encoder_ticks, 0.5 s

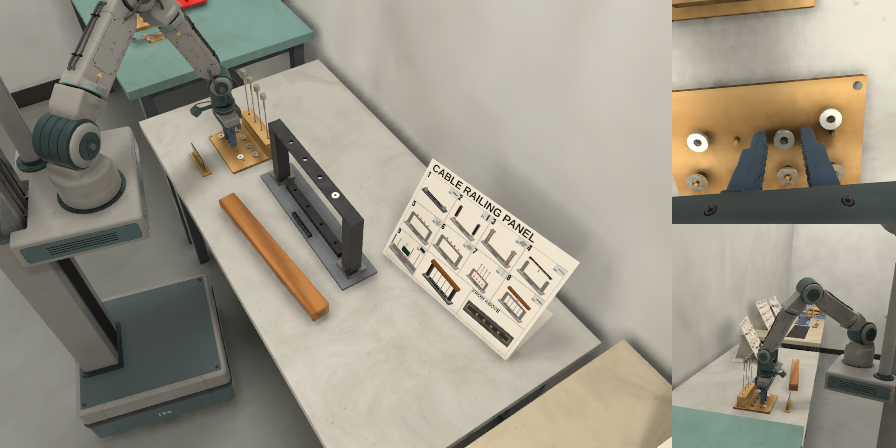R joints -53 55 -20 109 43 23 -12, 437 285 30, 0 0 -100, -23 97 0, 30. Torso joints 604. Base. Camera 350 -1079 1220, 19 60 -77, 95 -31 0
1446,2674,1825,3286,2534,2315,1909,30,604,0,0,2048

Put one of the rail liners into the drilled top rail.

1437,2653,1812,3295,2523,2330,1917,12,604,0,0,2048
